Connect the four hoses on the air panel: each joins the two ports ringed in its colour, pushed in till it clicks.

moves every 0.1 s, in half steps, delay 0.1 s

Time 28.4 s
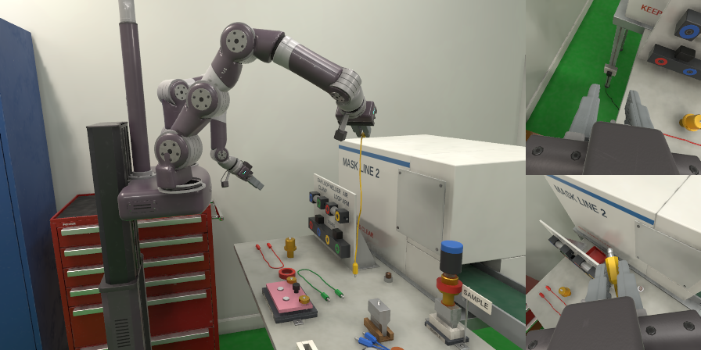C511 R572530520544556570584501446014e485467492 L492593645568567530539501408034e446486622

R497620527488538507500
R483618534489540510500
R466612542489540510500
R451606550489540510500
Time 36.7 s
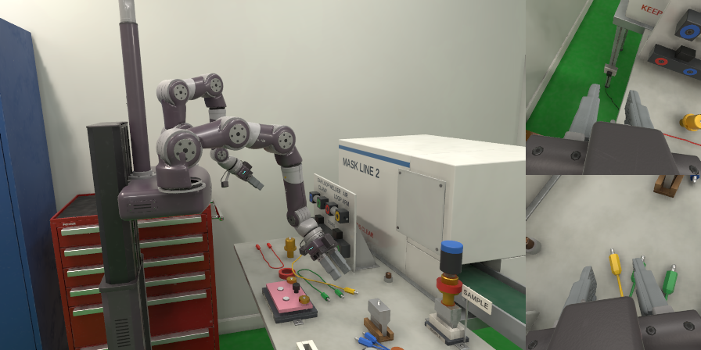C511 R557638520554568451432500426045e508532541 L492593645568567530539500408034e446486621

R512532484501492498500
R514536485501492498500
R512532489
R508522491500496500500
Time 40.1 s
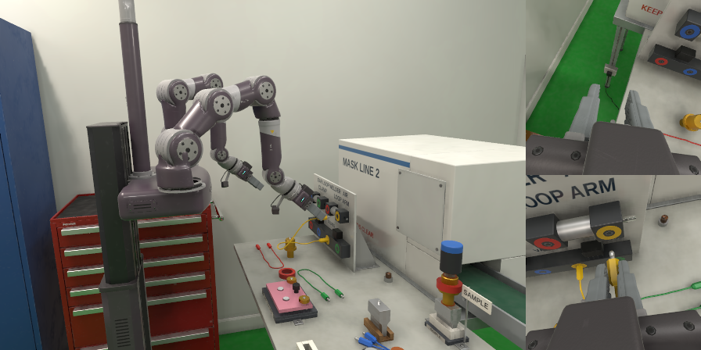C511 R547602559571568516522500402014e493495543 L492593645568567530539500408034e446486621

R515498503502498497500
R522500502502498497500
R525500502502498497500
R524498503
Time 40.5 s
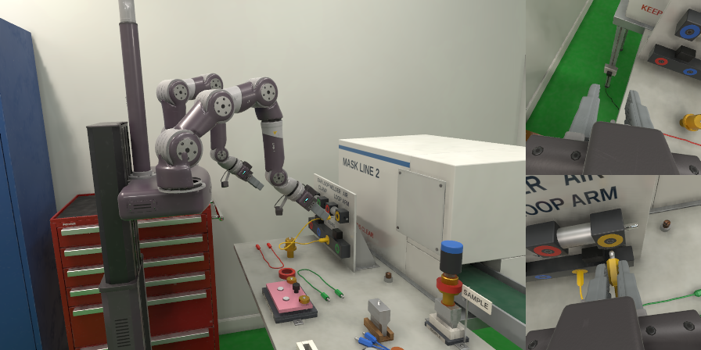C511 R551602560572567517523500403014e495496542 L492593645568567530539500408034e446486621

R519498503
R517498504
R515498503
R521496504499500497500
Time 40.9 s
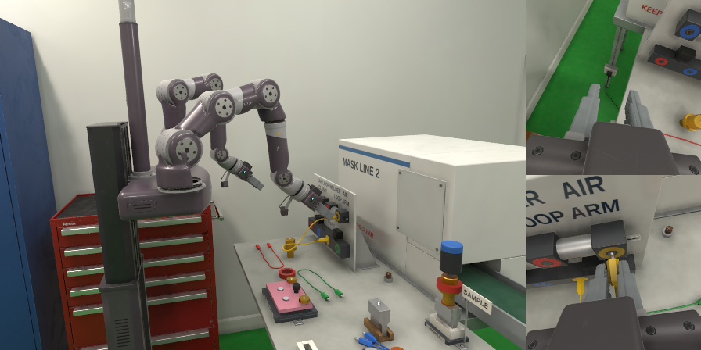C511 R554602561572567518523501403014e496497541 L492593645568567530539500408034e446486621

R524494503502500494500
R527494506503500492500
R532494506
R533492507503502492500
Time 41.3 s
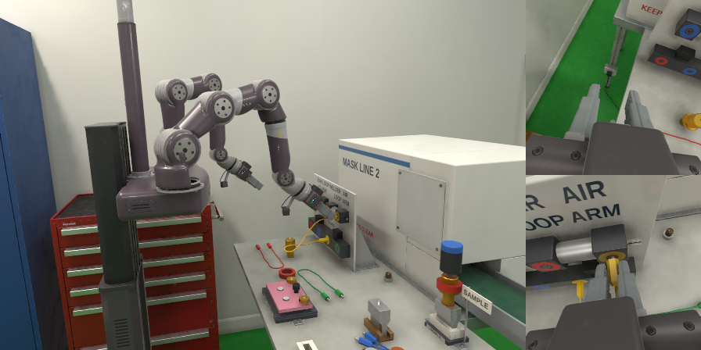C511 R556602561572567518524500403014e497498541 L491593645568567530539500408034e446486621

R532490506
R526492505
R523496505
R512498500502500494500
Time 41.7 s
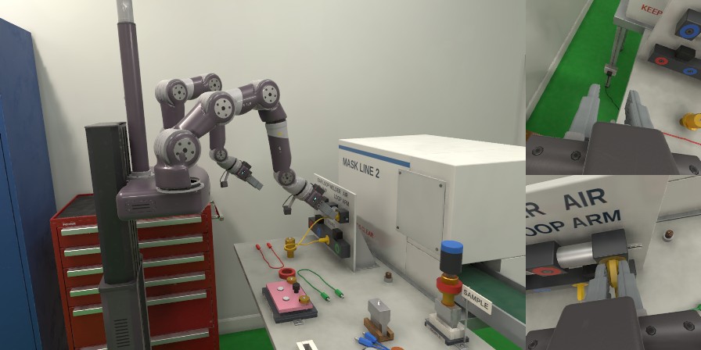C511 R557602561573566517523500403014e497498541 L491593645568567530539500408034e446486621

R501498498501500498500
R497500498
R494500498499500502500
hold
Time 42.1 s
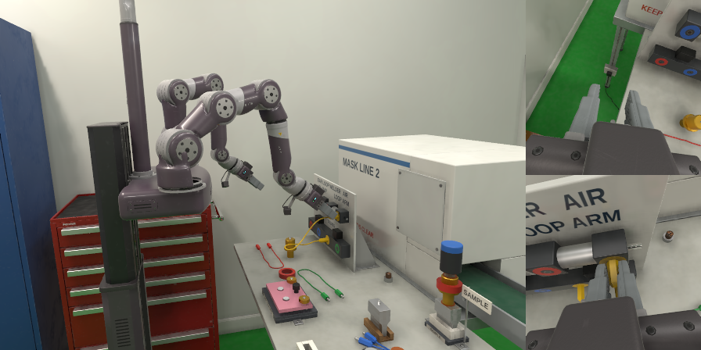C511 R557602561573566517523500403014e497498541 L492593645568567530539500408034e446486621

hold
R495500497502498501500
hold
hold
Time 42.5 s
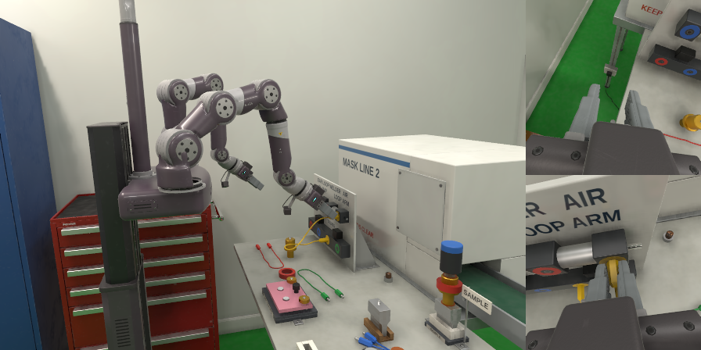C511 R557602561573566518523501403014e497498541 L492593645568567530539500408034e446486621

hold
L498506492500492500500
R497500498499500502519 L497514482500480500500
L497524472499470502500
R497498498 L495532463499460502500
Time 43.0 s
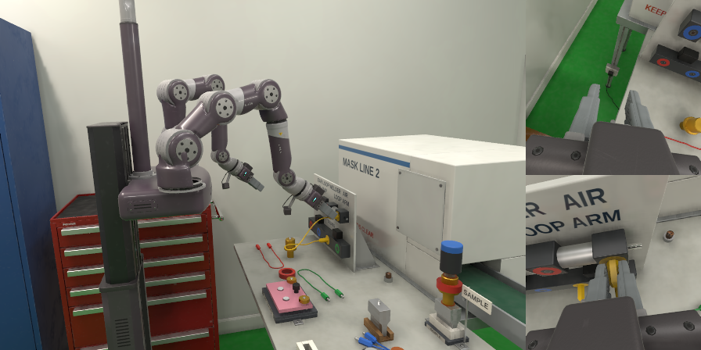C511 R557602561573566518523501403023e497498541 L492595643566567534545500411034e448488619

R487484494 L497540453501454503500
R474470485 L495542445501450503500
R458456469500502500500 L496544436502446501500
R450450449500504500500 L496544429500446500500
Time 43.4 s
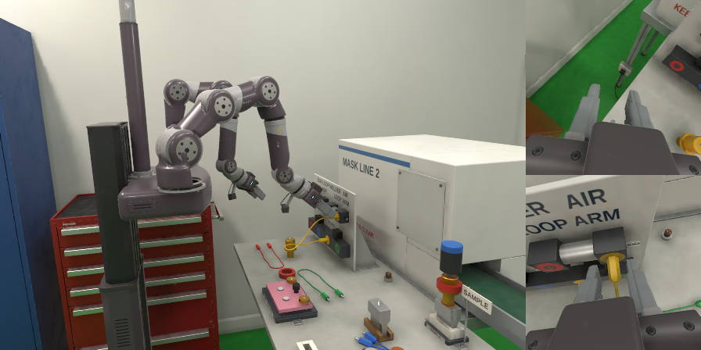C511 R554599560572567518523501403033e495494540 L492603635551568552571500430034e461495603

R448458426500504500500 L496546424499446502500
R451472407500504500500 L496550424497448501500
R457488396500504500500e512482444 L496556424497448501500
R463498391500506500500e524494437 L498560430497446501500
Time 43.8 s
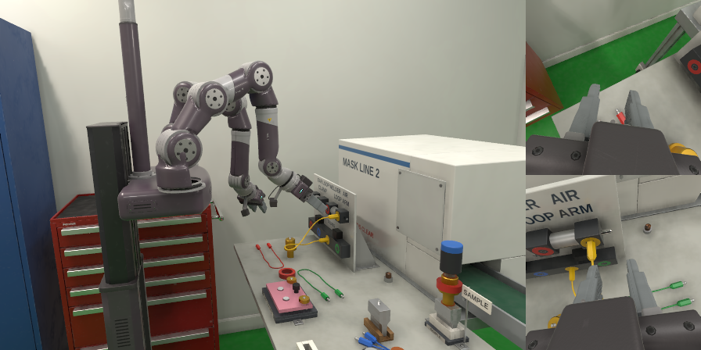C511 R544591546573567516521501402033e491484532 L492613619528569567592500462034e472505580

R466504390500506500500e528504427 L496566440497446501500
R464504389500508500500e527508417 L493568452497448501500
R462504390500510500500 L489566469496452500500
R460504391500512500500 L489562488496458500500
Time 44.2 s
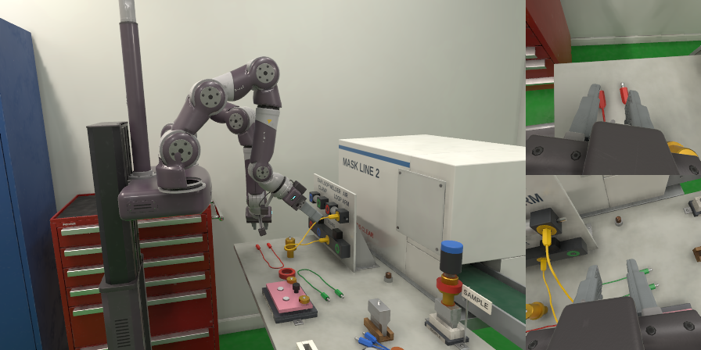C511 R537591523573567513517501401033e496484517 L492627606500569572600500499034e479520568

R462504400500512500500 L491552503497466501500
R466502412498510499500 L492536509498476499500
R474502433498506499500 L495518508
R479500455500504500500 L497504505498498499500
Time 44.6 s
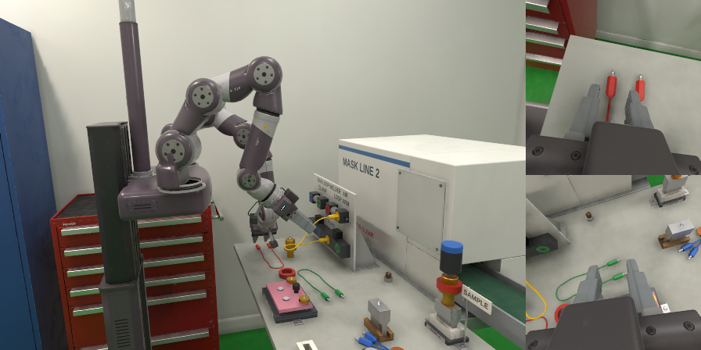C511 R529593502574567508510501400033e498486496 L491638605482570569597500525034e484531570

R486498477500504500500
hold
Re477498506 L498500503
hold
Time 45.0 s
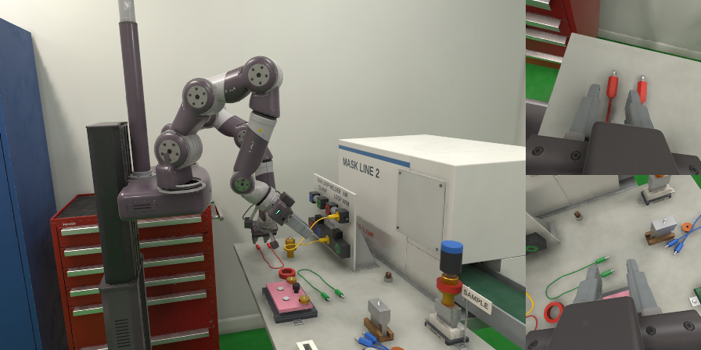C511 R526593495574567506508501400033e497487489 L490639605482570569597500526034e485532570

Re482498503
hold
hold
L496508507
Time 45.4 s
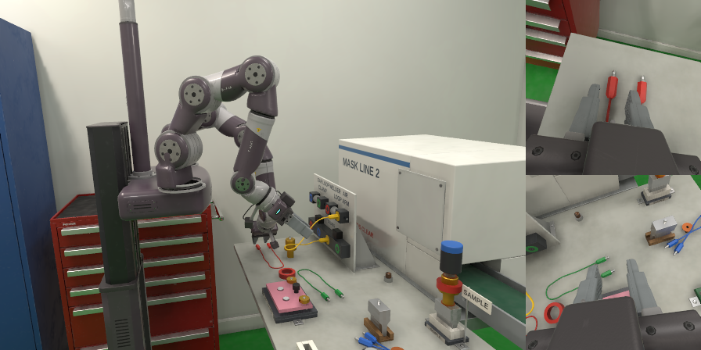C511 R527593495574567506507501400033e495487489 L490639606482571569597500526034e485532570

L495516516
L493526522
L493530522498500499500
L493526519
